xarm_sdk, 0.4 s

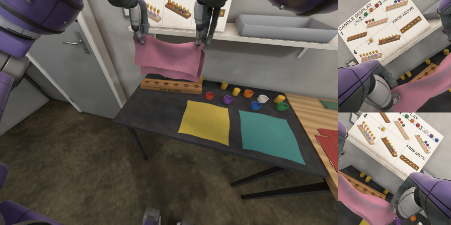R 548 33 393, 11 0 -99, 99 0 11, 0, tips 16 44 122, 18 56 125, 4 48 125, -12 47 122. L 546 215 382, 11 0 -99, -99 0 -11, 1, tips 16 -40 122, 21 -55 124, 4 -58 124, -13 -54 122. Base. Head 15 50. Camera 159 20 513, 62 17 -77, 26 -97 0
right.set_servo_cartesian([547.6, 32.7, 393.2, 173.5, 0.0, 90.1])
right.set_gripper_position(0)
right.move_thumb(16.2, 44.2, 121.8)
right.move_index(18.2, 56.3, 124.6)
right.move_middle(3.8, 48.2, 125.4)
right.move_ring(-12.4, 47.1, 121.9)
left.set_servo_cartesian([546.3, 214.5, 381.9, -173.4, 0.0, -89.8])
left.set_gripper_position(11)
left.move_thumb(15.9, -40.3, 121.9)
left.move_index(21.3, -54.7, 124.2)
left.move_middle(3.9, -58.3, 124.0)
left.move_ring(-12.8, -53.6, 121.6)
base.move(0.0, 0.0, 0.0)
head.move(15.1, 50.1)

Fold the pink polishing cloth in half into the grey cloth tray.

right.set_servo_cartesian([536.0, -5.2, 451.7, 171.0, 0.3, 90.0])
right.move_thumb(19.5, 68.8, 108.6)
right.move_index(19.6, 37.9, 116.4)
right.move_middle(4.6, 38.7, 120.3)
right.move_ring(-12.5, 47.0, 121.9)
left.set_servo_cartesian([535.6, 178.3, 438.5, -170.9, 0.1, -89.8])
left.set_gripper_position(1)
left.move_thumb(16.0, -42.7, 121.1)
left.move_index(21.1, -52.0, 123.3)
left.move_middle(3.8, -59.1, 123.9)
